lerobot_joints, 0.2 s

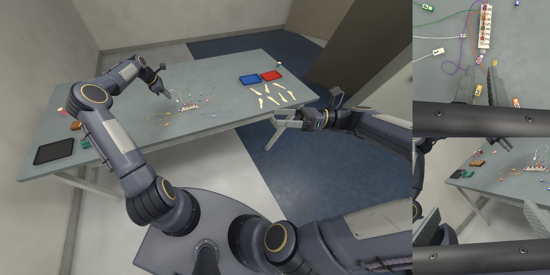R joints 17 23 6 95 52 84 86, 451 -124 1141, -3 97 -23, 90 -7 -42, 110. L joints 45 44 35 57 -16 70 -74, 591 429 991, 29 -36 -89, -80 -60 -1, 16. Torso joints 519. Camera 41 23 1521, 53 17 -83, 31 -95 0
{"right_j1.pos": 17.4, "right_j2.pos": 22.8, "right_j3.pos": 6.1, "right_j4.pos": 95.4, "right_j5.pos": 52.2, "right_j6.pos": 84.4, "right_j7.pos": 86.4, "right_grip.pos": 100, "left_j1.pos": 44.8, "left_j2.pos": 43.7, "left_j3.pos": 35.1, "left_j4.pos": 57.2, "left_j5.pos": -16.4, "left_j6.pos": 69.8, "left_j7.pos": -73.7, "left_grip.pos": 14, "t1.pos": 519.1}

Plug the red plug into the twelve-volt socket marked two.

{"done": true}
